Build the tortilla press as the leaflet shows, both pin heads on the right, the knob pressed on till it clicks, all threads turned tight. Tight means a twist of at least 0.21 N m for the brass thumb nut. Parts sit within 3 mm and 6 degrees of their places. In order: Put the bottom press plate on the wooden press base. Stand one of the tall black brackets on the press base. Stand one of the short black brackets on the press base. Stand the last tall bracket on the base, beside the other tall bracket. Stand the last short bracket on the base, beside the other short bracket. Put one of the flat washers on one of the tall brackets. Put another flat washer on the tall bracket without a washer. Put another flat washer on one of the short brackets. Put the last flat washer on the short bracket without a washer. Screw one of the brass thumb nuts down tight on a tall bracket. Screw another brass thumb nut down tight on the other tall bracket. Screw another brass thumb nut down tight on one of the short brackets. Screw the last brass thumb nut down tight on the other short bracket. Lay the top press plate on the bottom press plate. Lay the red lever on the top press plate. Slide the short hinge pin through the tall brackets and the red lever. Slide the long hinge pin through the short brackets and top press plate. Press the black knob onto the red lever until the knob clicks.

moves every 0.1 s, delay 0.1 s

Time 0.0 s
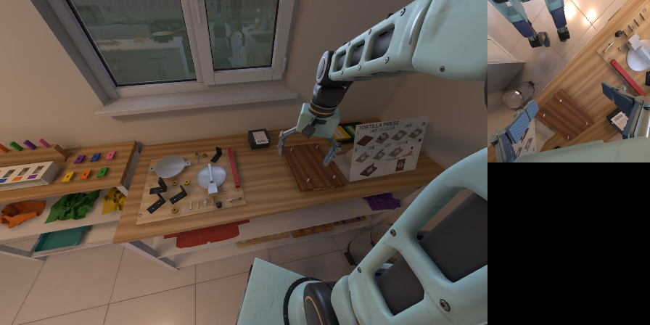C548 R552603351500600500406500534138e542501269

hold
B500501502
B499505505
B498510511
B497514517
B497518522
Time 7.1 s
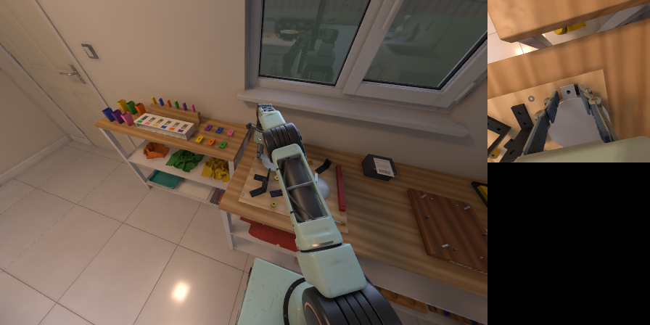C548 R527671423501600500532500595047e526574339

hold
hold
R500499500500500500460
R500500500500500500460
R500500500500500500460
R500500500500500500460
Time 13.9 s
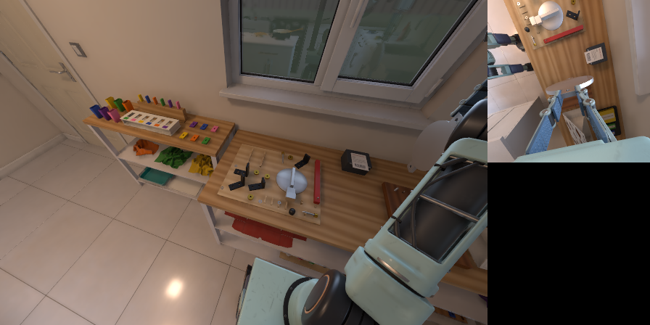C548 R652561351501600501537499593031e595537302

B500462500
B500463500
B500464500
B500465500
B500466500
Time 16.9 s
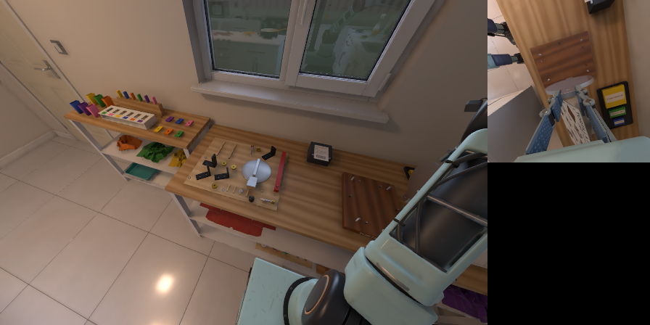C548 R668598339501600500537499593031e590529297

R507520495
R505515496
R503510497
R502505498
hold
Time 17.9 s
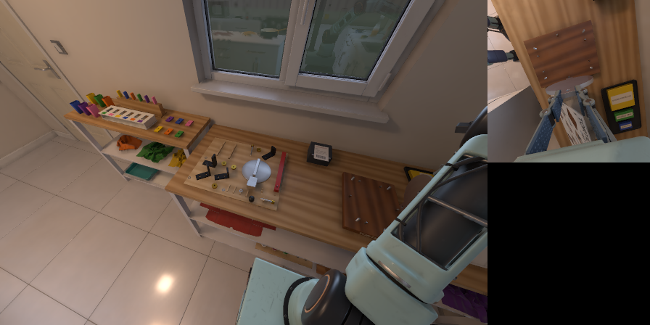C548 R672611336500600500538500593031e593532298

R505504497500499500500
R504508498
R499511500
R492508503
R485503505
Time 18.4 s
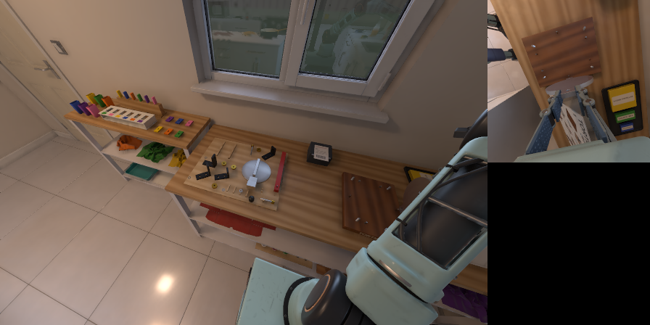C548 R674615336500600500537500593031e595534298

R478501508
R473503510
R470505511
R469507511
R470510511
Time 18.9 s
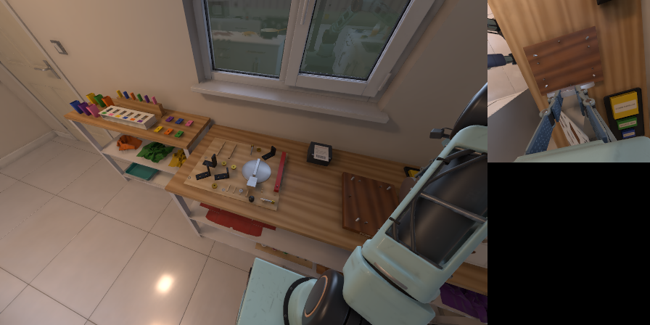C548 R662619340501600500537500593031e586528299

R471512511
R472514511
R473515511
R473517510
R474519510
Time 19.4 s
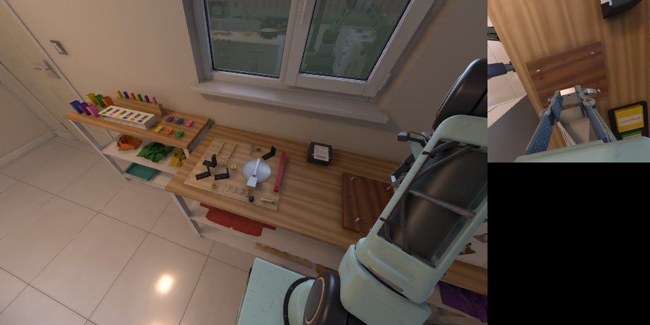C548 R647628346501600500537500593032e578524302

R475521509500500502500
R477522508
R481519507
R485516505
R489511504
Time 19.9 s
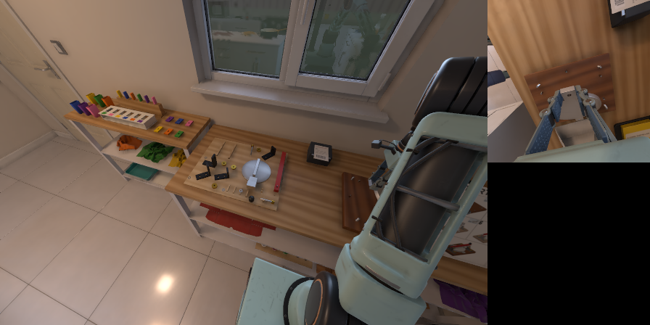C548 R636640350502600499537500593032e574526306

R492507503
hold
hold
hold
R493502502501501502500
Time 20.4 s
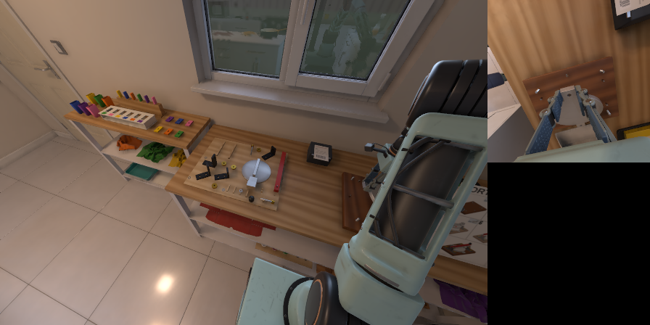C548 R634644351501600499537500593031e573527307

R490507504502501502500
R488513505502501503500
R488517505
R487523505
R488526504
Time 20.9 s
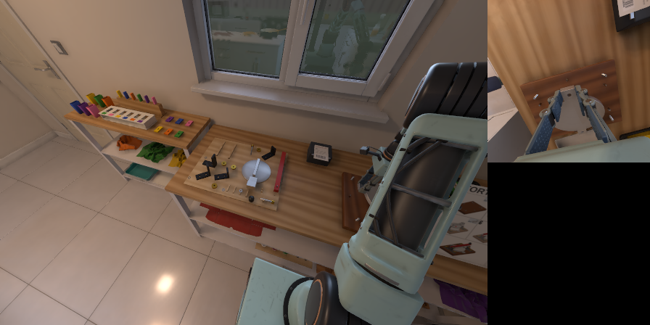C548 R632650353501600501538499593032e574528309

R490524503
R492520502
R493516502
R494512502
R494511502
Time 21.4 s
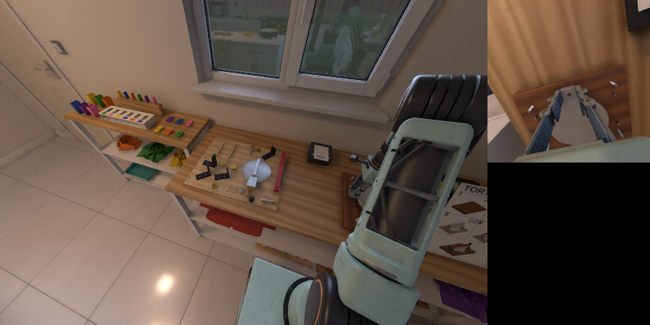C548 R629662354501600501538499593032e576533313

R494510501
R494509502
R495507501
R495504501
hold
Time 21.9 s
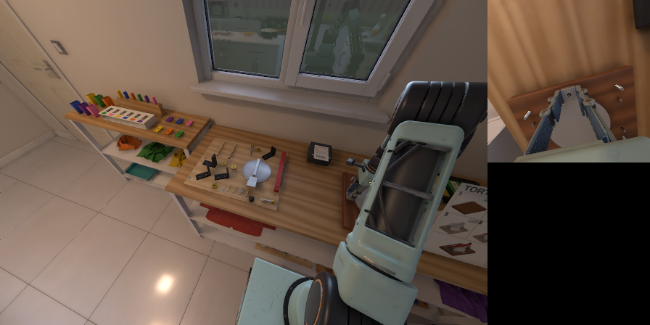C548 R628667354501600501538499593031e577536315

hold
hold
R496502502501500502510
hold
R498501500
R501500499500501501500
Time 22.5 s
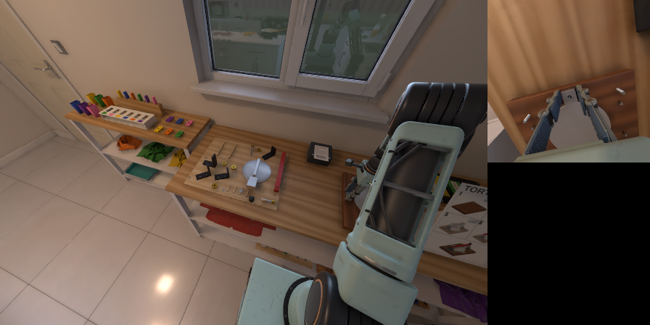C548 R627668355500600502537499593041e578537315

R501496499
R500488500
R493480501500497500500
R481475503500491500500
R469476507500485500488
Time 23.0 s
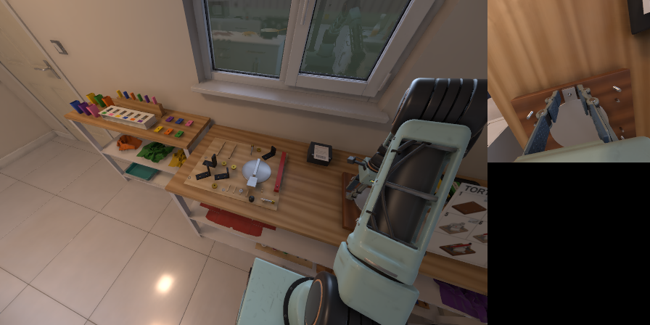C548 R626663355499600502537499593042e576534313

R459480510499482500500
R453486510499482500500
R452490510499482500500
R452492511500481500500
R451493511500481501500
